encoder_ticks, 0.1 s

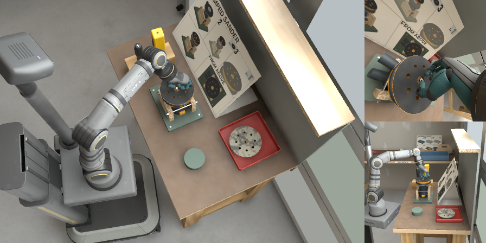R joints -3 1 40 90 -28 79 52, 389 202 179, -18 -14 -97, 97 -18 -15, 9, tips 15 24 91, 15 55 92, 5 37 61. Torso joints 407. Base. Camera 290 -395 1586, 6 32 -95, 99 -16 1
2017,2058,2502,3070,1724,2950,2637,9,15,24,91,15,55,92,5,37,61,407,0,0,2048

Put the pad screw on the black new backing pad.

2013,2065,2504,3025,1723,2987,2622,9,15,24,91,15,54,92,5,37,62,407,0,0,2048
